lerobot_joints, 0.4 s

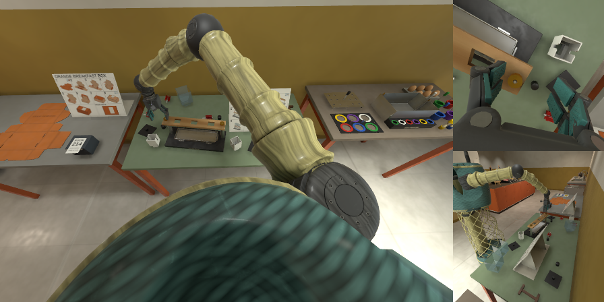R joints 103 10 36 63 -48 -53 62, 933 -88 942, 1 1 -100, 49 87 1, 82. Torso joints 800. Base. Head -34 57. Camera 106 -41 1635, 45 -30 -84, -56 -83 0
{"j1.pos": 103.0, "j2.pos": 9.6, "j3.pos": 36.0, "j4.pos": 63.5, "j5.pos": -48.0, "j6.pos": -53.3, "j7.pos": 62.4, "grip.pos": 74, "t1.pos": 799.9, "forward.pos": 0.0, "left.pos": 0.0, "turn_left.pos": 0.0, "pan.pos": -34.3, "tilt.pos": 57.2}

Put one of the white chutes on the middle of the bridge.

{"j1.pos": 99.6, "j2.pos": 2.4, "j3.pos": 37.0, "j4.pos": 57.9, "j5.pos": -46.9, "j6.pos": -55.3, "j7.pos": 67.9, "grip.pos": 74, "t1.pos": 800.5, "forward.pos": 0.0, "left.pos": 0.0, "turn_left.pos": 0.0, "pan.pos": -34.2, "tilt.pos": 57.2}
